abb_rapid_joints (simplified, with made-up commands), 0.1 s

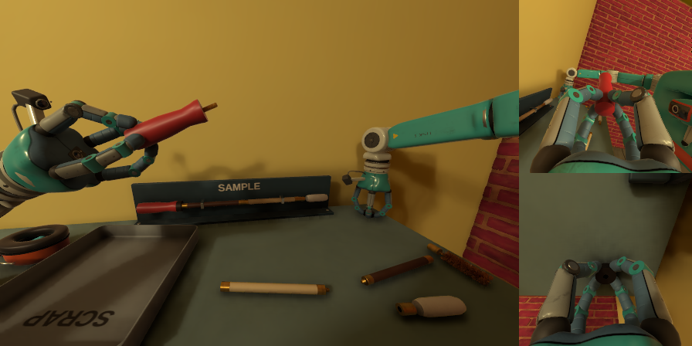R joints 71 49 -76 48 -88 76 -123, 590 -410 852, 0 -1 -100, 71 -70 1, 21, tips 0 -17 122, 17 0 122, 0 17 123, -17 0 122. L joints 20 25 -10 106 -51 60 -94, 411 105 1087, 0 -94 33, -43 30 85, 21, tips 0 14 120, 14 0 121, 0 -21 123, -19 0 123. Torso joints 449. Base. Camera 169 -14 1092, 96 -14 -24, -15 -99 0
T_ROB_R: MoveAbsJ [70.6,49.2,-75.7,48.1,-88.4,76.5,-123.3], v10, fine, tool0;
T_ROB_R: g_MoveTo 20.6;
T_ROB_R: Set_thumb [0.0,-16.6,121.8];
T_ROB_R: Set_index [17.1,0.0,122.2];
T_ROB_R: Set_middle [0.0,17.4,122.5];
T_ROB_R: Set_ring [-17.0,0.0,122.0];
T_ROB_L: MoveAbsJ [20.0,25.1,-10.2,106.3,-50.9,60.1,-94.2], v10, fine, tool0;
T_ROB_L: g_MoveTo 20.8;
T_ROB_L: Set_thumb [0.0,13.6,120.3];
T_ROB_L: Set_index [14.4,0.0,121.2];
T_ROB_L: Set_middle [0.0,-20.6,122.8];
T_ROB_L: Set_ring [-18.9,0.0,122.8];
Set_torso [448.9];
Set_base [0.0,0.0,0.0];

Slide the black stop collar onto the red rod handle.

T_ROB_R: MoveAbsJ [71.7,51.4,-75.3,52.0,-87.9,78.0,-121.3], v200, fine, tool0;
T_ROB_R: g_MoveTo 6.0;
T_ROB_R: Set_thumb [0.0,14.1,97.1];
T_ROB_R: Set_index [-23.8,0.0,83.3];
T_ROB_R: Set_middle [0.0,-24.5,81.9];
T_ROB_R: Set_ring [23.4,0.0,83.8];
T_ROB_L: MoveAbsJ [19.9,25.1,-10.2,106.4,-50.9,60.1,-94.2], v10, fine, tool0;
T_ROB_L: g_MoveTo 5.9;
T_ROB_L: Set_thumb [-1.0,-6.6,107.2];
T_ROB_L: Set_index [-21.6,-4.5,89.1];
T_ROB_L: Set_middle [-3.0,24.4,79.3];
T_ROB_L: Set_ring [25.1,-4.0,77.7];
